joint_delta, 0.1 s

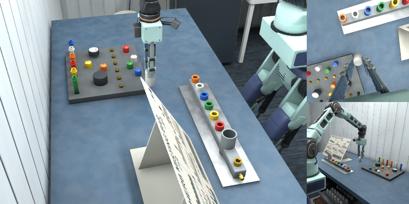R joints -29 44 -25 76 19 64 1, 609 138 132, 1 0 -100, -1 100 0, 33. Torso joints 374. Base. Camera 804 1185 834, -15 -77 -62, -98 20 -1

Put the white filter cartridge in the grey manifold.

R438475503526490499561496 B500500500
